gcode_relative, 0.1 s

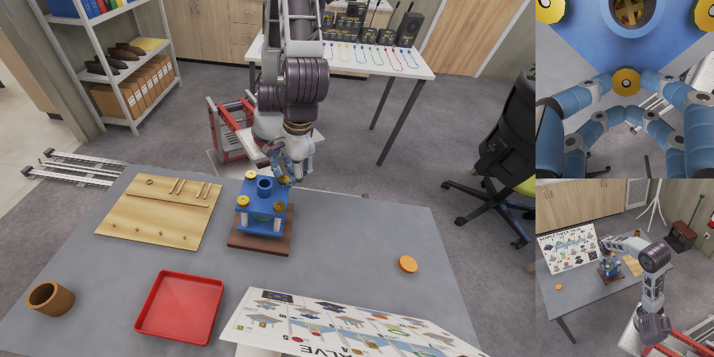R 706 -149 972, 0 0 -100, -97 -25 0, 22, tips 17 -18 146, 18 21 147, -18 6 143, -18 -6 143. Base. Camera 1062 -397 1422, -60 31 -73, 43 90 4

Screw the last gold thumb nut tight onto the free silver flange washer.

G91 G1 X0.0 Y0.0 Z0.0 A0.0 B0.0 C0.0 S23.6
M100 (thumb) -0.1 -1.0 -0.5
M100 (middle) 0.0 1.4 1.0
